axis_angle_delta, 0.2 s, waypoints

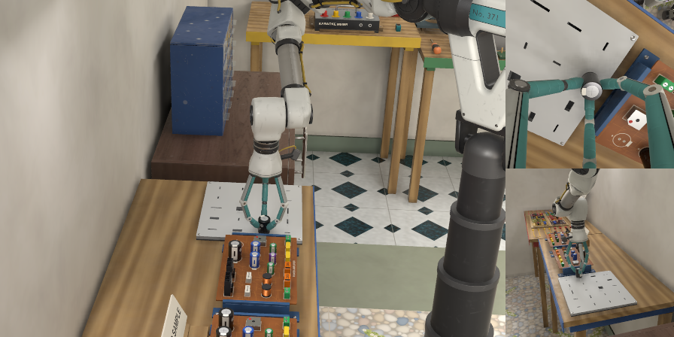R 281 -417 33, -3 -3 -100, 70 71 -5, 21, tips 0 -15 196, 13 15 200, -14 8 200. Base. Camera 1445 790 1033, -61 -65 -45, -74 67 2

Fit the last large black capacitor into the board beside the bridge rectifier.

position: 0.0 0.2 0.6; rotation: -0.71 0.70 -0.05 4.4; gripper: 5.3; thumb: 0.0 3.6 -1.6; index: -4.6 -3.4 -3.1; middle: 4.9 -2.8 -3.2
base: 0.0 0.0 0.0
